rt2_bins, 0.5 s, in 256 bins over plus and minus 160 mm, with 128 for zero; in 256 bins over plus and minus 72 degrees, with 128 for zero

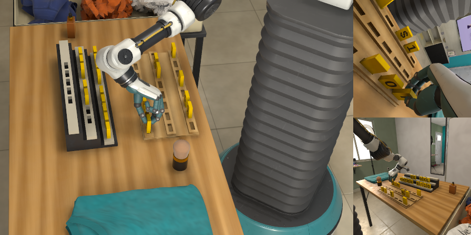R 460 -338 60, 34 27 -90, -63 78 0, 6, tips 15 36 124, 24 57 125, 7 57 126, -9 40 62, -21 39 56. Base. Camera 1541 267 1322, -64 -30 -71, -48 87 6

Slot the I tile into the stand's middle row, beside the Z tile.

0 136 103 178 128 129 73 255 128 128 128 128 128 128 128 128 128 127 129 125 127 128 126 128 128 128
